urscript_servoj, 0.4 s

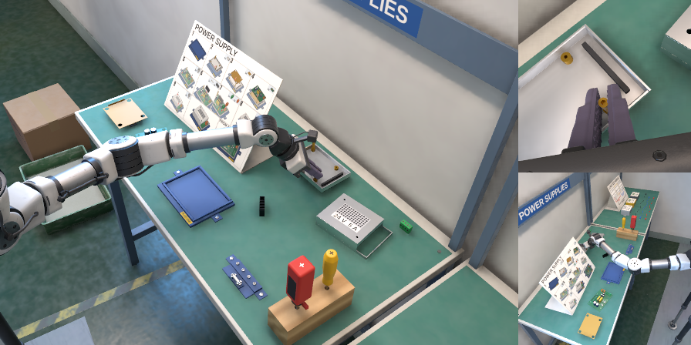R joints -30 76 73 58 112 55 -2, 1040 -23 49, 62 -25 -74, -38 -93 0, 8. Torso joints 620. Base. Camera 374 -879 1094, 35 62 -70, 87 -49 0
servoj([-0.5315, 1.3324, 1.2675, 1.0094, 1.9609, 0.9610, -0.0401])
rq_move(236)
set_torso([0.620])
set_base([0.000, 0.000, 0.0000])

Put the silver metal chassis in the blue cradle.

servoj([-0.5340, 1.3461, 1.2643, 1.0185, 1.9582, 0.9722, -0.0461])
rq_move(255)
